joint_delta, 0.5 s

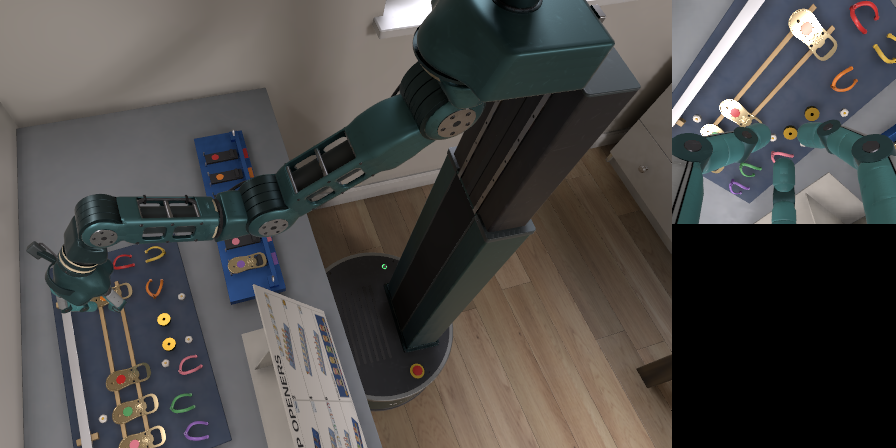R joints -5 49 64 10 -75 166, 680 71 206, 0 0 -100, -94 -34 0, 26, tips 0 -21 152, 19 11 153, -18 10 153. Torso joints 728. Base. Camera 419 488 1135, -19 -46 -87, -97 24 9

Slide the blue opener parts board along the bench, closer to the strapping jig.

R500497508501499500501t500500501i500500500m499500500 T488 B500500500
